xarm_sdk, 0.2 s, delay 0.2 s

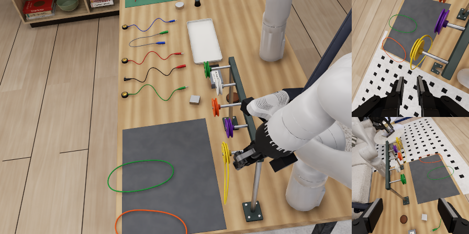R 391 -85 1301, -11 74 -66, 97 -5 -23, 85. L 249 424 1184, 41 -18 -89, -80 -53 -26, 22. Camera 318 843 1836, 10 -64 -76, -99 -3 -11
right.set_servo_cartesian([391.4, -84.7, 1300.9, -161.0, -45.8, 73.0])
right.set_gripper_position(849)
left.set_servo_cartesian([248.7, 424.2, 1183.9, -163.5, -21.6, -62.8])
left.set_gripper_position(218)

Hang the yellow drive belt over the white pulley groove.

right.set_servo_cartesian([391.5, -84.8, 1300.8, -161.0, -45.8, 73.0])
left.set_servo_cartesian([260.6, 418.4, 1160.2, -163.5, -21.5, -62.1])
